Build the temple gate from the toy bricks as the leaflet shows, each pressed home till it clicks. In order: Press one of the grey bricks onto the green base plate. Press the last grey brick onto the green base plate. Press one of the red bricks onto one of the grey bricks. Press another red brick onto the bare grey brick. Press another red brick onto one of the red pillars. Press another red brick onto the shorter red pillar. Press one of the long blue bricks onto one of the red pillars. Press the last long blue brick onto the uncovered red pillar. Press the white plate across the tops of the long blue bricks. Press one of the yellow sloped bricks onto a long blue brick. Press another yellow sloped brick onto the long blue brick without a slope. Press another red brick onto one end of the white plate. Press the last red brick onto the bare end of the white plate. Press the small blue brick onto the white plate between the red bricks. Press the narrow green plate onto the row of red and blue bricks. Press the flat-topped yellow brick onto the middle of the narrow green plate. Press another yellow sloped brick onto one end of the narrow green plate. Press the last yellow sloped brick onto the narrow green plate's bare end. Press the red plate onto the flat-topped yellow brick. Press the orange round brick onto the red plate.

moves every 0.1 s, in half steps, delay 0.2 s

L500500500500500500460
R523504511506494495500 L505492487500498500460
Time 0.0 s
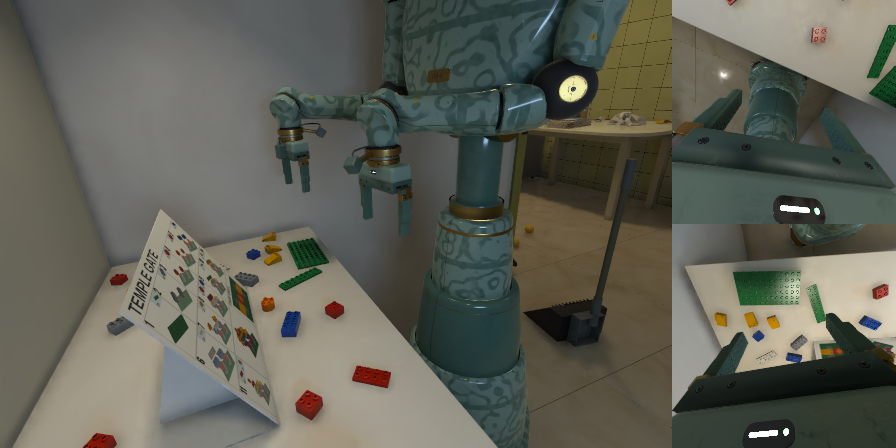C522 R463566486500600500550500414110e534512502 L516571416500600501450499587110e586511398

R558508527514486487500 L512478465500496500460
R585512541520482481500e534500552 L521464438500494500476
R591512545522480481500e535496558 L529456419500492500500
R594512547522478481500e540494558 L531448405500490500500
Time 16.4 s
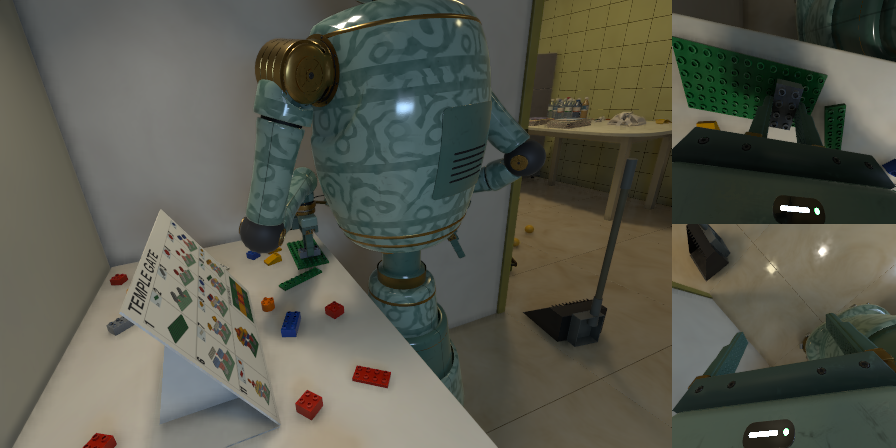C522 R589634508545589496484503401110e611553465 L467618487500600500530500405031e452570416

L502510499
L502510499
L500512500
L500514500
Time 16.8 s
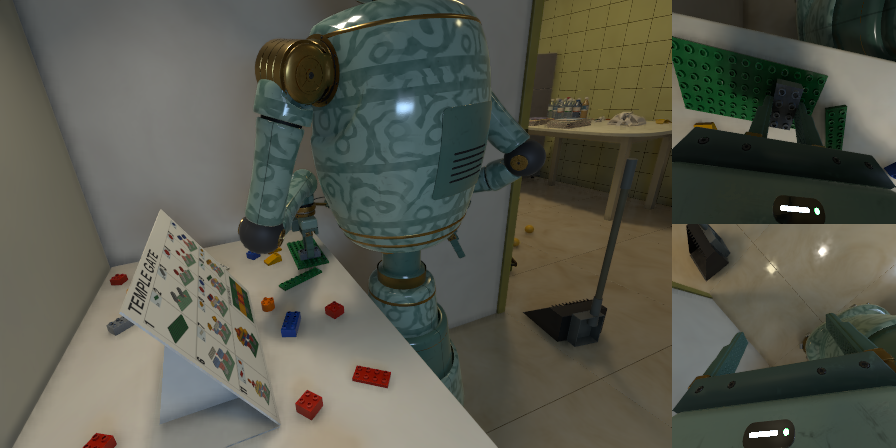C522 R589634508545589496484503401110e611553465 L467620487501600501530501405031e452570415

L500520500
L500526500
L500524500
hold
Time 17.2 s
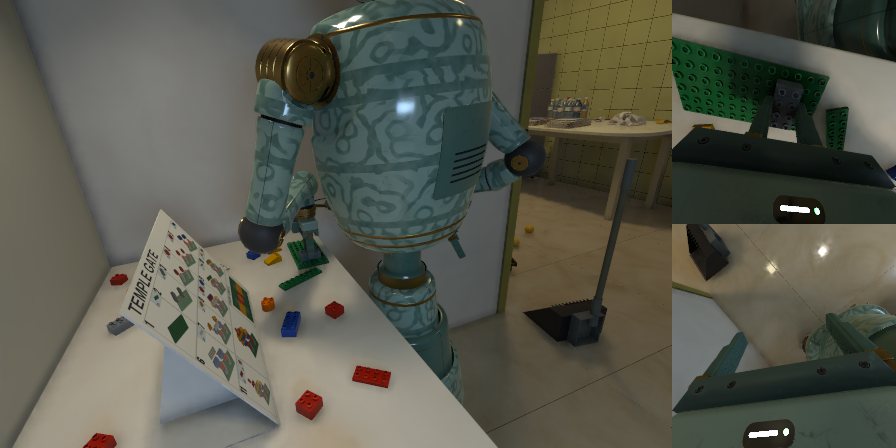C522 R589634508544589496484503401110e611553465 L467621487500600501530501405031e452570415

hold
L500510500
L500500500500500500516
L500498500
hold
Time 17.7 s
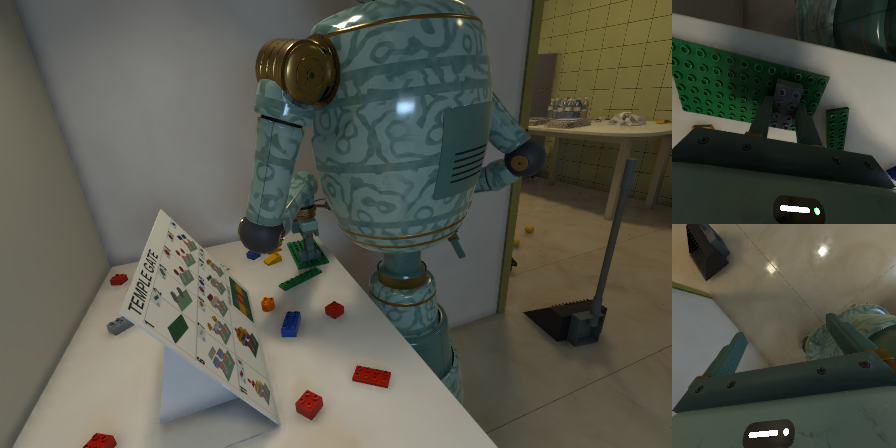C522 R589634508544589496484503401110e611553465 L467621487500600501530501405031e452570415

hold
L500496500
L500474500
L496452500500498500504
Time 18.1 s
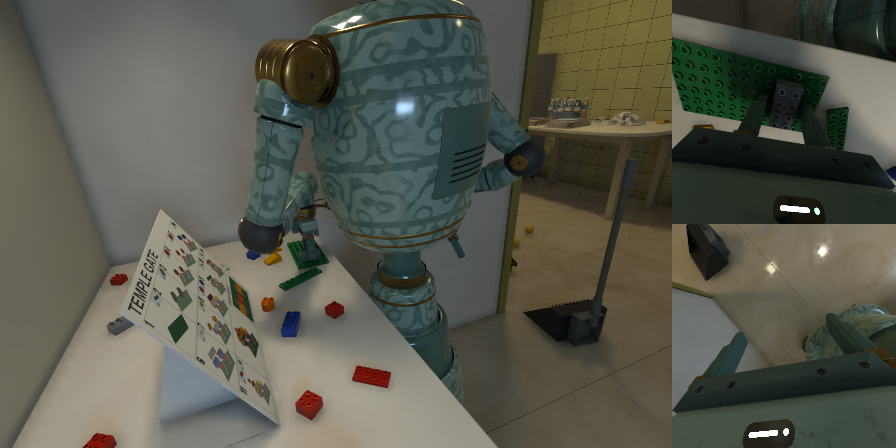C522 R589634508545589496484503401110e611553465 L467621487500600501530501405047e452570415

L480438501500486500500
L458440501500474500500
L440456500499466498500
L431474500499462498500e486494503
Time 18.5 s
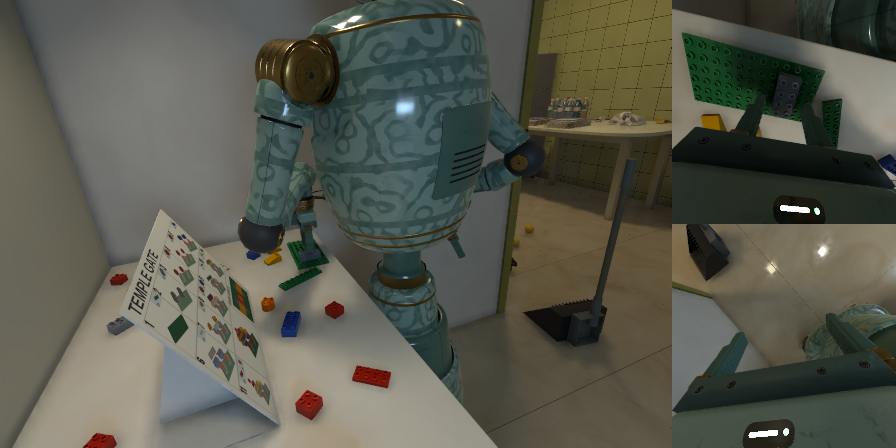C522 R589634508545589496484503401110e611553465 L465611487500600502536501407051e451570416

L429482501498460501500
L431484500498462501500
L429484501501464502500
L429486501501466502500
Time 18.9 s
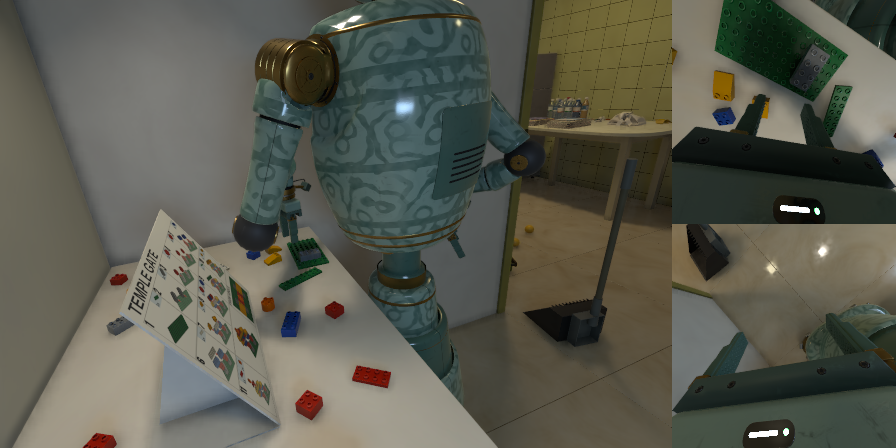C522 R589634508545589496484503401110e611553465 L451605487501600501560501420051e447568416

L440488500500474500500
L455490500500482500500
L476494501
hold
